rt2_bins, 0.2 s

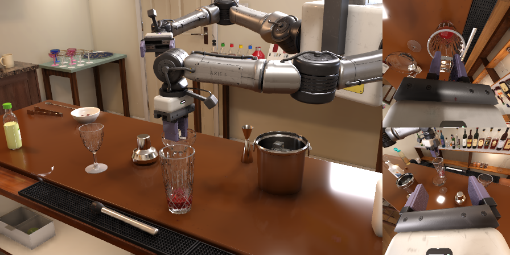R 447 -446 341, 59 79 -17, 80 -60 0, 87. L 638 -37 218, 0 0 -100, 95 31 0, 24. Base. Camera 1174 849 629, -51 -78 -36, -83 56 -4

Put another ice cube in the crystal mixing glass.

0 128 128 128 128 128 128 20 129 128 118 128 128 128 255 128 128 128
